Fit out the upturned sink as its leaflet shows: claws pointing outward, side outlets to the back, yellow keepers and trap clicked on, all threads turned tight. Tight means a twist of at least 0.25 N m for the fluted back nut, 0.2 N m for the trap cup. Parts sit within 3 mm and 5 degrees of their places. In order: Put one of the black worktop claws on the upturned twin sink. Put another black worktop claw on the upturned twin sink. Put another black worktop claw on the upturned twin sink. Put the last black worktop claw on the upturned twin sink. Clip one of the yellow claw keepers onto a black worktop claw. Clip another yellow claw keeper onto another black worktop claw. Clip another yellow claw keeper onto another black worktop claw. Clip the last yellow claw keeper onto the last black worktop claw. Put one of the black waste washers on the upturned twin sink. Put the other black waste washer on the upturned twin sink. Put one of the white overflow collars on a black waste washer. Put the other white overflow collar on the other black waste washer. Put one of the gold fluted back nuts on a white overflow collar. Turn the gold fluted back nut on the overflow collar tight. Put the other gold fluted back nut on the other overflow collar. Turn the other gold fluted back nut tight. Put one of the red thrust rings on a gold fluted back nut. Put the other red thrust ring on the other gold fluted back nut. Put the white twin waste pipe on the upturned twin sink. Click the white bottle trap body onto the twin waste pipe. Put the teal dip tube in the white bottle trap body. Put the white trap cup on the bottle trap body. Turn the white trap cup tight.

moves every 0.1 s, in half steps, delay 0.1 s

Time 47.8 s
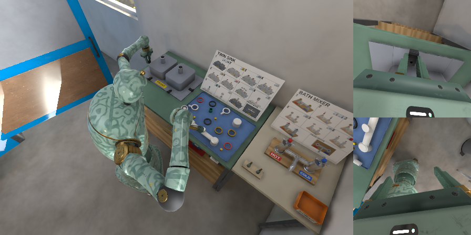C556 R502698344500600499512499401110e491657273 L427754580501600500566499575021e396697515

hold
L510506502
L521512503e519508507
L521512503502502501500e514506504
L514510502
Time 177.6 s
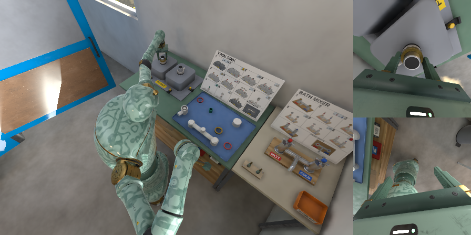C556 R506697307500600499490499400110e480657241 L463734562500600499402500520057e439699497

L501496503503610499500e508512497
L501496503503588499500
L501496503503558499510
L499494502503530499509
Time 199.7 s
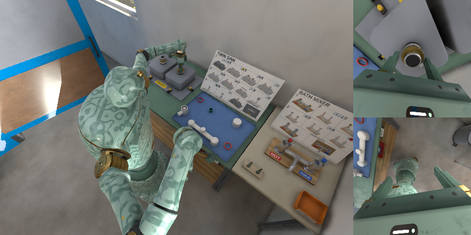C556 R506675307500600499490499400110e475635243 L503733528499600501494499600066e437679498

L498500499500388500500
L500500500502384501500
L500498500500382500500e499486502
L498498499500384500500
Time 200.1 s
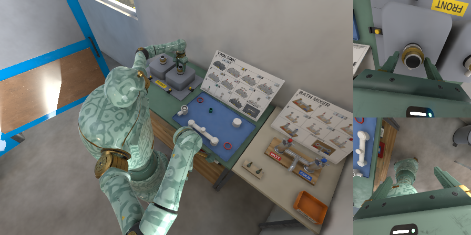C556 R506675307500600499490499400110e475635243 L503733528499600500416499554066e437676499

L498500499500386500500e502496501
L498500499500384500500
L500500500500384500500
L498500499500386500500e499492502
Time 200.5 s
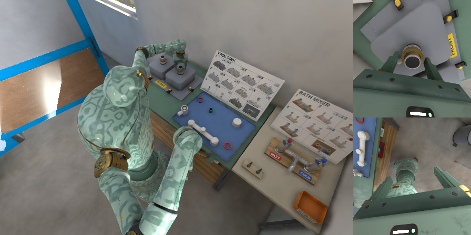C556 R506675307500600499490499400110e475635243 L502733528500600500402500482066e437675499

L500498500500384500500
L500498500500384500500
L500498500500384500500e502494501
L498500499500386500500
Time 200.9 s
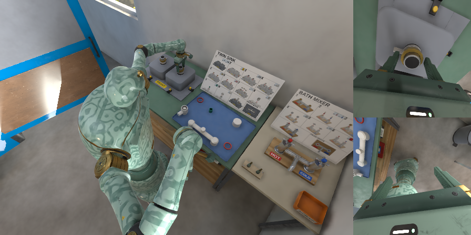C556 R506675307500600499490499400110e475635243 L503733528500600500460500408066e436672499

L500500500500384500500
L500500500498386499500e500492500
L498498499498386499500
L498498499500384500500
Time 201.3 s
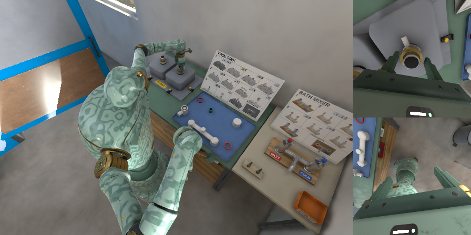C556 R506675307500600499490499400110e475635243 L502733528501600500543500410066e436670499

L500500500500384500500e502492501
L500500500500382500500
L500500500500384500500
L498498499500386500500e504492502
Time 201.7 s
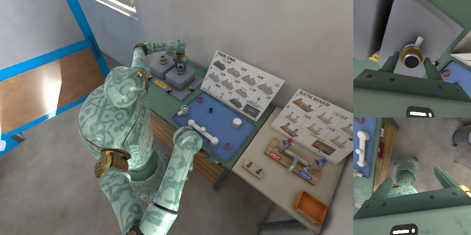C556 R506675307500600499490499400110e475636244 L503733528500600501597500475066e437668500

L498498499500386500500
L497500501500384500500e500496500
L497500501500382500500
L500498500500390500500
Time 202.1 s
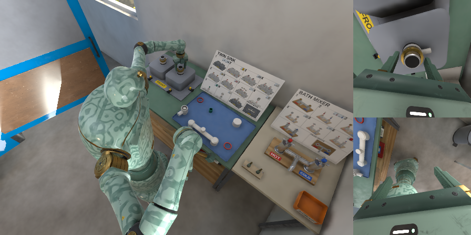C556 R506675307500600499490499400110e475636244 L502733528500600501588500548066e437667500

L500498500500414500500
L498500499500442500486e502500501
L498500499500470500500
hold
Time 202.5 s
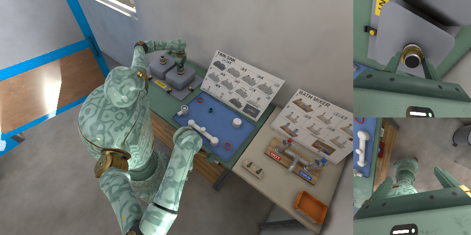C556 R506675307500600499490499400110e475636244 L502733528499600501548499588056e437665500

hold
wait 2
L500500500500548500500
L500500500500596500500
L500500500500612500500e496512500
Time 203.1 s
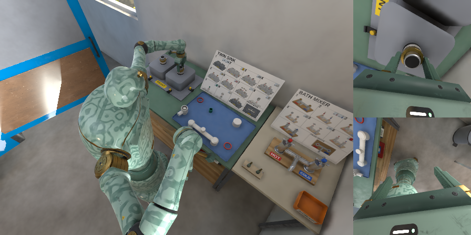C556 R506675307500600499490499400110e475636244 L502733528499600501566500575057e437666500

L500500500500614500500
L500500500500614500500
L500500500498614499500e497512501
L500498500498616499500
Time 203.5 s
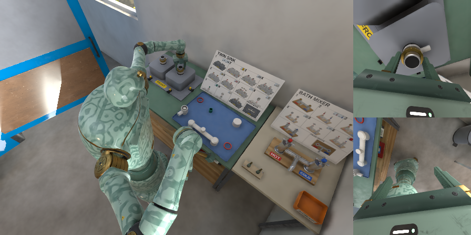C556 R506675307500600499491499400110e475635244 L502733528500600501600500500057e436668500

L500498500500616500500
L500498500501616498500
Re500500500 L502498501501616498500e498512499
L503498499501616498500
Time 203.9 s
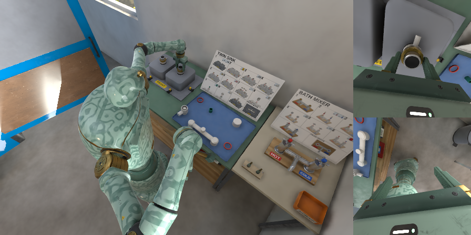C556 R506675307500600499490499400110e475635243 L502733528500600501573500431057e436669499

L503498499498614499500
Re500500500 L503498499498616499500e503510499
L501498498498618499500
L501498498499614497500
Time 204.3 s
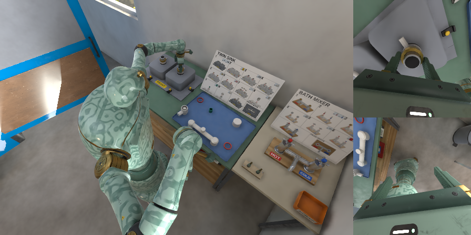C556 R506675307500600499491499400110e475636244 L502733528500600500484500401057e436672499

L501498498498616499500e499510497
L501498498500616500500
L501498498500614500500e501510498
L501498498500614500500
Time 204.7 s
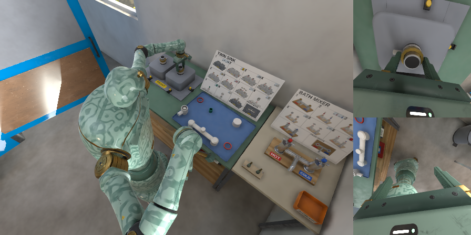C556 R506675307500600499490499400110e475636244 L502733528500600500415500448057e436674499

L501498498500614500500e501510498
L501498498500616500500
L501498498500614500500e501512498
L500498500500616500500
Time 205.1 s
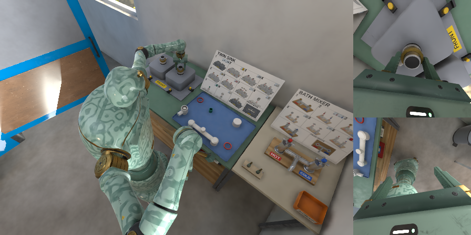C556 R506675307500600499491499400110e475636244 L502733528499600500405499530057e437676499

L500498500500616500500e499514497
L500498500500616500500
L500498500500612500500e503518497
L500498500500586500500
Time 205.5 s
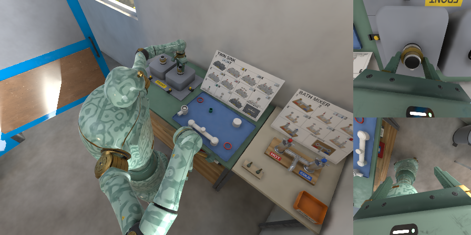C556 R506675307500600499490499400110e475636243 L502734528499600501451499587057e437678499

L500498500500556500510
L500496500500530500509
hold
L500500500
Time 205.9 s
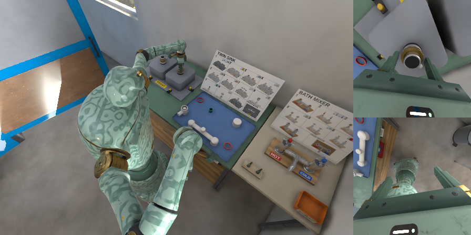C556 R506675307500600499490499400110e475635243 L502733528499600501497499600066e437679498

L500500500500492500500
L498500499500452500500
L498500499500408500500e499492502
L498500499500386500500
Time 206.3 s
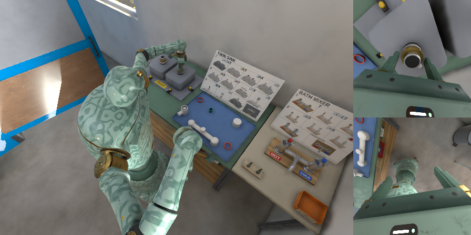C556 R506675307500600499490499400110e475635243 L502733528499600501473499596066e437678498

L500498500500384500500e499488502
L500498500500386500500
L500500500500384500500e497490501
L498500499500384500500
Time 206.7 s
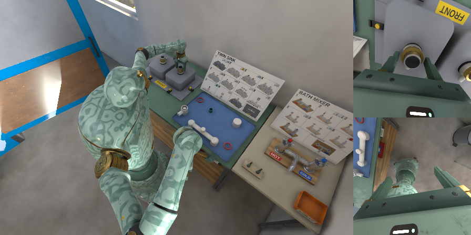C556 R506675307500600499490499400110e475636244 L502733528499600500414499552066e437676499

L498500499500384500500e497492501
L500498500500384500500
L500498500500382500500e500494500
L498500499500386500500
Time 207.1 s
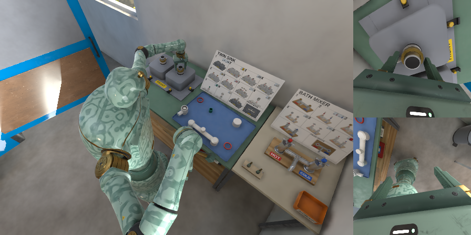C556 R506675307500600499490499400110e475636244 L502733528500600500405500468066e437674499

L500500500500384500500
L500500500500384500500e500494500
L501498498500386500500
L498500499500384500500
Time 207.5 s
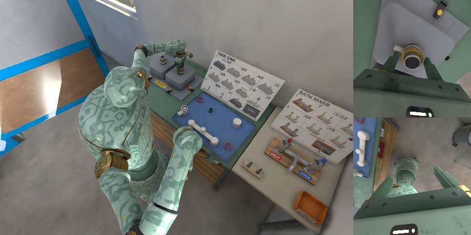C556 R506675307500600499490499400110e475635244 L502733528500600500462500408066e436672499

L498500499498384499500e499490502
L500500500498382499500
L500498500500386500500e502494501
L498498499499386502500
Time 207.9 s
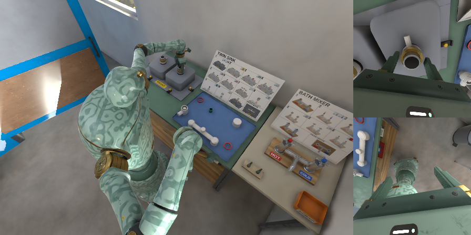C556 R506675307500600499490499400110e475636243 L502733528501600501556500417066e436670499

L498498499500384500500
L500500500500384500500e502492501
L500500500500386500500
L500500500500386500500e502496501
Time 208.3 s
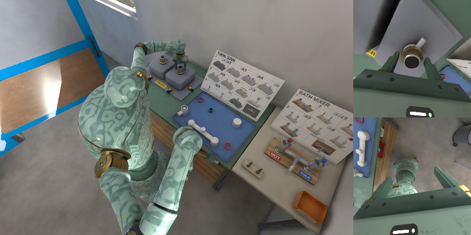C556 R506675307500600499490499400110e475635244 L503733528500600501599500488066e437667500

L498500499500384500500
L498498499500384500500
L497498501500388500500e500496500
L500498500500412500500
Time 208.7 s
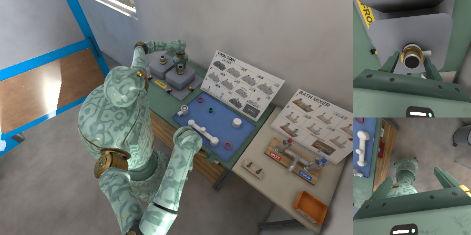C556 R506675307500600499490499400110e475635243 L502733528499600501574500567066e437666500

L500500500500442500487
L498500499500470500500
hold
hold
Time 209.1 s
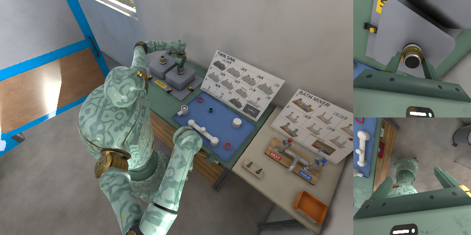C556 R506675307500600499490499400110e475635243 L502733528499600501544500590056e438666500

hold
hold
L500500500500548500500
L500500500500596500500
L500500500501616498500e497508501
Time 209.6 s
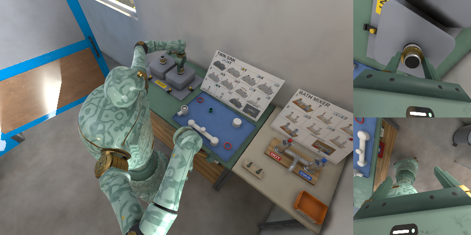C556 R506675307500600499490499400110e475635244 L502733528499600501555500583056e437666500

L500500500501616498500
L500500500501616498500e497510501
L500500500501614498500
L502500501500616500500e497514501
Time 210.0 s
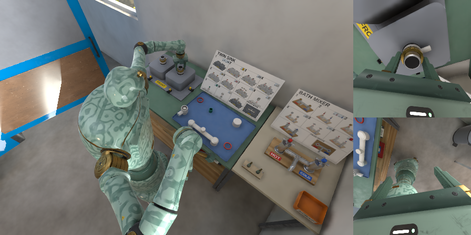C556 R506675307500600499491499400110e475635244 L502733528500600501599500512056e437667500

L502498501498616499500
L502498501498616499500
L502498501501616498500e497508501
L502498501501614498500
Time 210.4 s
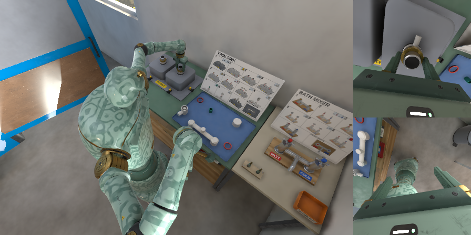C556 R506675307500600499490499400110e475636244 L502734528500600500566500425056e436670499

Re502500501 L502498501501616498500e500512500
L503498499500616500500
L503498499500616500500e501508498
L503498499498616499500
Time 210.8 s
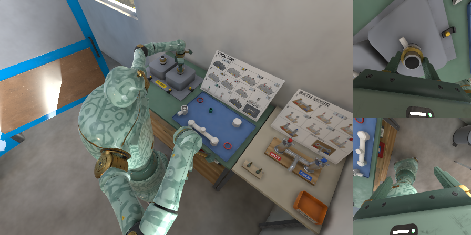C556 R506675307500600499491499400110e475636243 L502734528500600500487500401056e436671499

L503498499498618499500e499510497
L503498499498616499500
L503498499500616500500e501510498
L503498499500614500500
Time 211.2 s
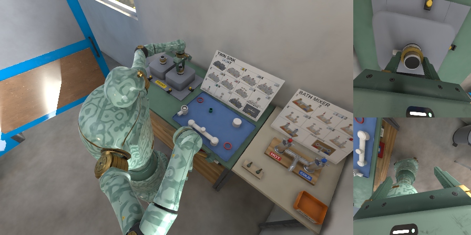C556 R506675307500600499490499400110e476636243 L502734528500600499422499438056e437673499

L503498499500618500500e499512497
L501498498500616500500
L501498498500616500500e501510498
L501498498500616500500
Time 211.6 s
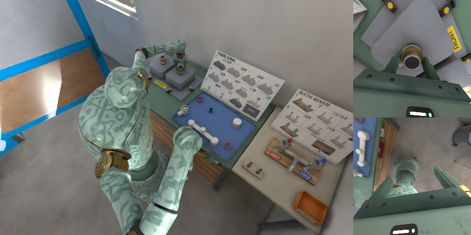C556 R506675307500600499490499400110e476636244 L502734528499600500404499529056e437676499

L501498498500618500500e501512498
L500498500500616500500
L500498500500610500500e501514498
L500498500500586500500
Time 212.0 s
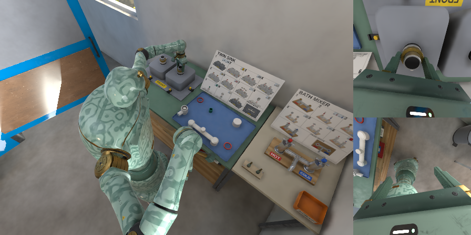C556 R506675307500600499490499400110e476636243 L502734528499600501451499587056e437677499

L502498501500558500510
L502498501500530500500
hold
L498498499
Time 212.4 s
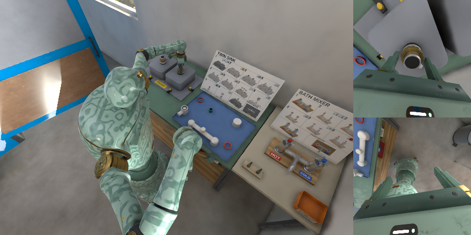C556 R506675307500600499490499400110e475636243 L503734528499600501496499600066e437679498

L498498499500492500500
L498500499500452500500e498500499
L500500500500410500500
L500500500500390500500e500494500
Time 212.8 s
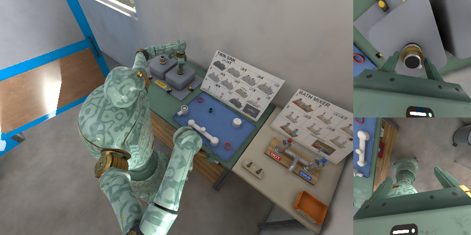C556 R506675307500600499490499400110e475636243 L502734528499600501473499596066e437678499

L498500499500384500500
L498498499500384500500
L498498499500386500500e499490502
L500500500500388500500
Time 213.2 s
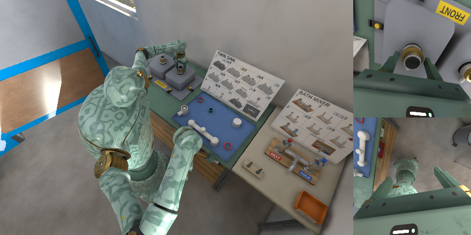C556 R506675307500600499490499400110e475636243 L502734528499600500409499542066e437676499

L500500500500386500500
L500498500500386500500e496490500
L499498497500386500500
L500500500500386500500e498496499
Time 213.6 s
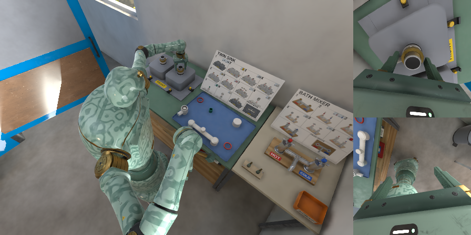C556 R506675307500600499490499400110e476636244 L502734528500600500409500460066e437673499

L500500500500386500500
L500500500500386500500
L498500499500384500500e499490502
L500498500500386500500
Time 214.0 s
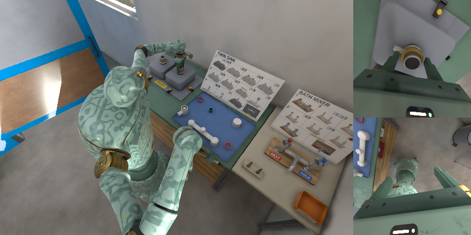C556 R506675307500600499491499400110e475636243 L503734528500600500470500405066e437671499

L500498500500384500500e501498498
L498500499500386500500
L498500499500384500500
L498500499500386500500
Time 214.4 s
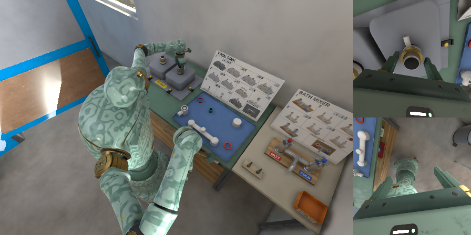C556 R506675307500600499490499400110e475636243 L503734528501600501544500410066e436670499

L500498500498386499500e502492501
L500498500498386499500
L500498500500390500500e502496501
L498500499500414500500
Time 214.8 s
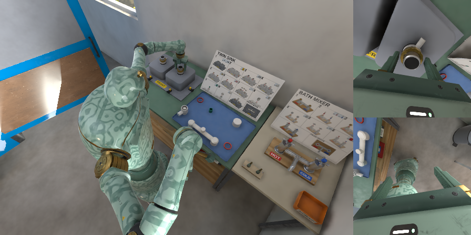C556 R506675307500600499490499400110e475636243 L503734528500600501599500484066e437668500

L498500499500442500486
L498500499500470500500
hold
hold
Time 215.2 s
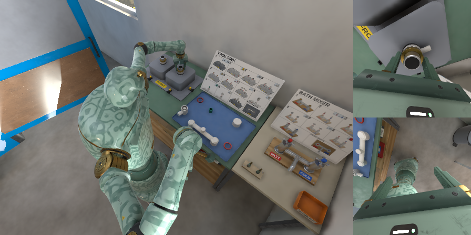C556 R506675307500600499491499400110e475636243 L502734528500600501598500521056e437667500

hold
hold
L500498500500548500504
L500498500500594500500e497512501
L500498500500612500500
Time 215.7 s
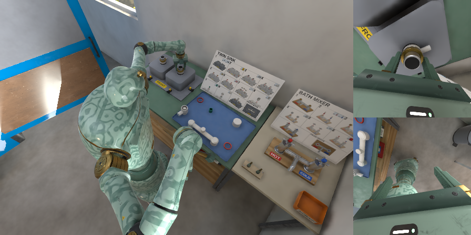C556 R506675307500600499490499400110e475636243 L502734528500600501600500498056e437668500

L502498501500614500500
L502498501500614500500
Re500500500 L502498501501614498500e498512499
L502498501501614498500
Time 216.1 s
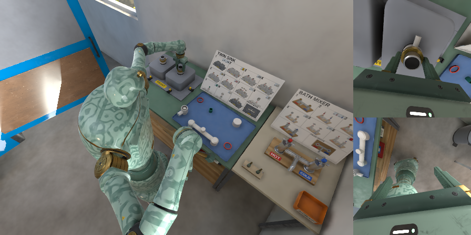C556 R506675307500600499490499400110e475636243 L502734528500600501573500431056e437669499

L502498501498614499500
L501498498498612499500e501510498
L501498498501614498500
L501498498499612497500
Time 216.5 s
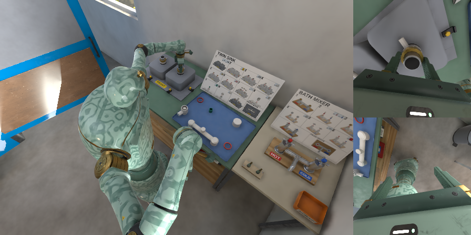C556 R506675307500600499490499400110e476636244 L502734528500600500487500401056e436672499

L500498500500614500500e503510497
L500498500500614500500
L500498500500614500500
L500498500500612500500e503510499
